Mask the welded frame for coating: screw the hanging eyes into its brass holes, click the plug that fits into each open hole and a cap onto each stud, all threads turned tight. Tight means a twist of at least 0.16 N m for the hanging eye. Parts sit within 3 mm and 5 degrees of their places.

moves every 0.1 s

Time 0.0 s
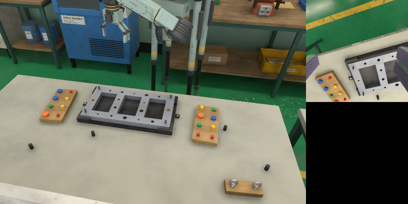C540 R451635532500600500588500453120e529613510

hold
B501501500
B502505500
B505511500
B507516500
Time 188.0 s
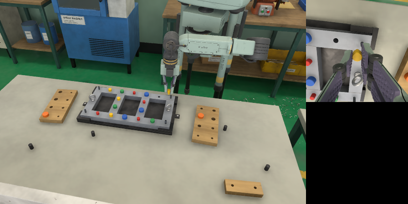C540 R515675480501600500600499492015e607619475

R463507512e462500477
R474508509
R487506505
hold
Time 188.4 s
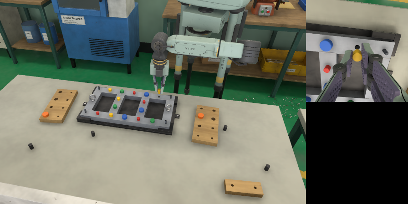C540 R506677483500600500600500492015e595619468

hold
hold
R500507500
R500514500
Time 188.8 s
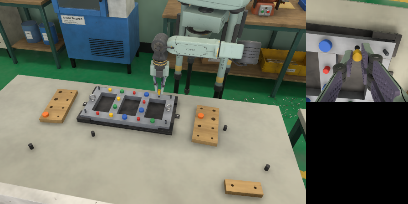C540 R506678483500600500600500492015e595619468

R500517500
R500515500
R500511500
R500509500
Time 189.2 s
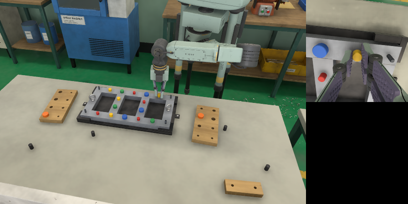C540 R506685483500600500600500492015e595622467

R500508500
R500508500
R500510500
R500512500
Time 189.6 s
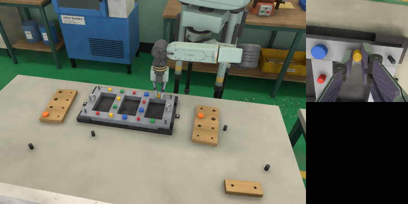C540 R506686483500600499600500492015e595622467

R500512500
hold
hold
hold
R500504500
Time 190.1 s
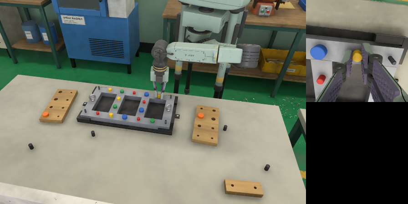C540 R506686483500600499600500492015e595623467

R500499500
R500498500
hold
hold
R500498500500500500510
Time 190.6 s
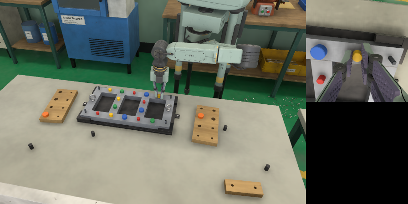C540 R506686483500600500600500492015e595623467

R500498500500500500509
hold
hold
R501495500500499500507
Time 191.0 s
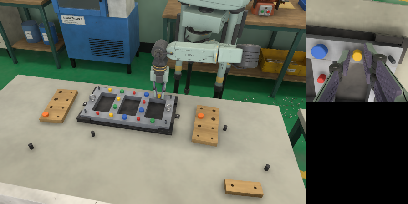C540 R506686483500600500600500492024e595622467

R502484499500498500500
R508477492500497500500
R519476480500495500500
R530480470501493500500
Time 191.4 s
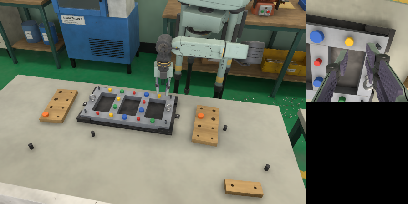C540 R510678479500600499600500496031e600621470

R537486464501492499500
R540491462500492499500e534505522
R541494460500493499500
R541496460500493500500
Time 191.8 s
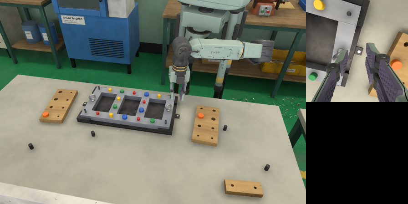C540 R528672461500600501600500509031e615624479

R541498460500493500500
R541499460499493499500
R541500460499492499500
R540501460499492499500
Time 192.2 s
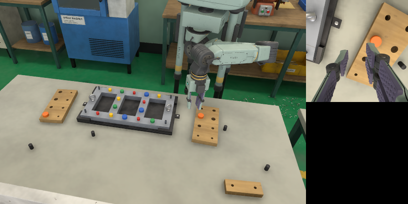C540 R543672447499600501598500518031e623628486

R540502460499493499500
R541502459499493499500
R542503459500492499500
R540504461500493500500e502502502
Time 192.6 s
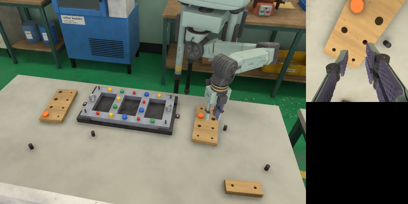C540 R563673428500600501595500530031e627631488

R540505460499493500500
R540505460499493499500
R540506460499493499500
R540507459499492499500
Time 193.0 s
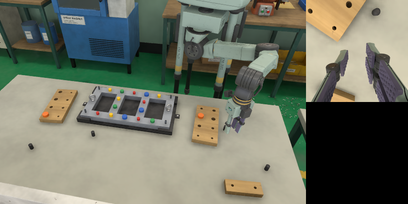C540 R580675411499600501592500540031e626633487

R540508459499492499500
R539509460499493499500
R539510460499493499500
R540512460498492499500
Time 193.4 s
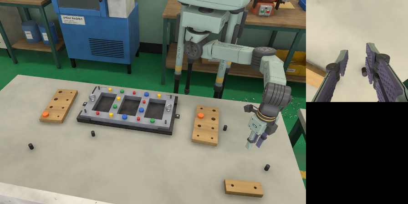C540 R597679395499600502587500550031e621635481

R538515461498492499500
R531517467499494499500
R522518476499495499500
R512514486499496499500
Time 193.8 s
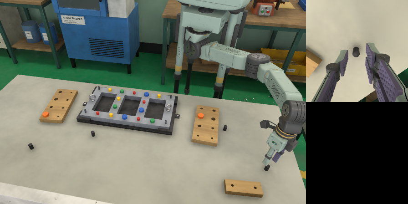C540 R609686383499600501582500557031e612638473

R505507493
hold
hold
hold
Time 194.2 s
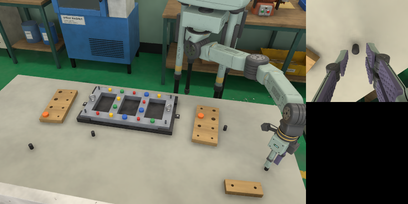C540 R610686382500600501581500558031e611639472

hold
R498508499
R497516499
R498518499
